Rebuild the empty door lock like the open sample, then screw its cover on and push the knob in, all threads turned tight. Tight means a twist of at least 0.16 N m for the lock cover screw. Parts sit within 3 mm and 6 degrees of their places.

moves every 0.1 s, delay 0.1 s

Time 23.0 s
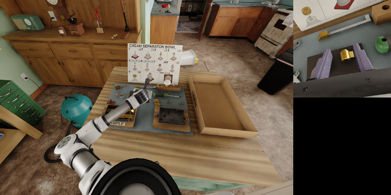C547 R495639394504557582599509489044e425618286

hold
hold
R501502500501499500500
R503504500501498500500
R504505500
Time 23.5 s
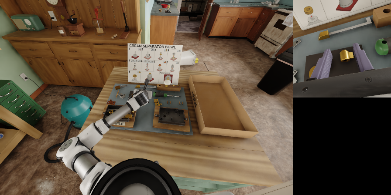C547 R495639394504556583599507491044e426620285

R502505500
R500505500
R500505500
R500506500
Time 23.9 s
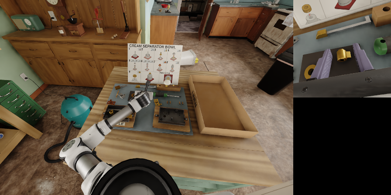C547 R496641394503555583599507492044e427622285

R500506500e499499500
R500505500e497494502
R500504500e494485505
R500504500e491477507
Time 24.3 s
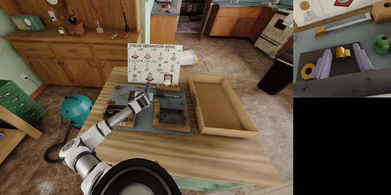C547 R496644394503555583599507492044e427621285

R500505500e490469511
R501505500e490461514
R502505500e492449519
R500504500e496449519
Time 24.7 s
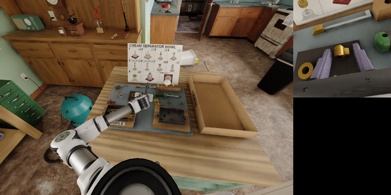C547 R496646394503555583599507492044e423608290

Re499468512
R499500500e501519493
Re502529490
hold
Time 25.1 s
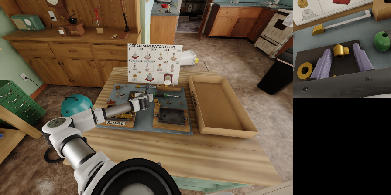C547 R496646394503555583599507492044e421599293

hold
hold
hold
R499500500500500500460
R499500500500500500460
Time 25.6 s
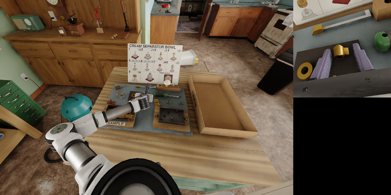C547 R496646394503556583599507492044e422602292

R500500500500500500460
hold
R500500500500500500469
R500500500
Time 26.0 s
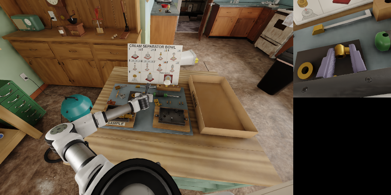C547 R496646394503555583599507492028e422602292

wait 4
R500497500
R500493500
R500488500
R500485499499499499500
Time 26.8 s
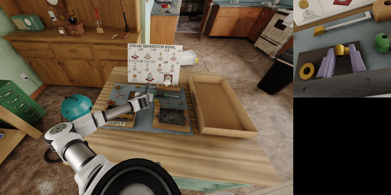C547 R496645394503556583599507492028e422602292

R501488495494497493500e497491500
R502494490488494485500e495492497
R502497484482491478500
R503496480477488474500
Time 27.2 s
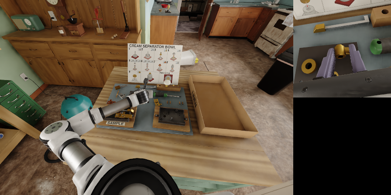C547 R496640390507565576600491499028e420598292

R503496478474485473500
R503497477472484474500
R504498476471483475500
R504497475471482477500
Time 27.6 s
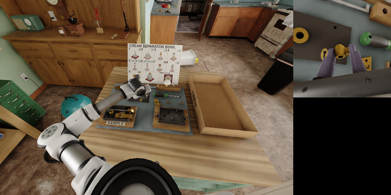C547 R497638381522584549586460530028e420599290

R503498474470481480500
R503500474468481482500
R503502474467481484500
R503505475466481486500
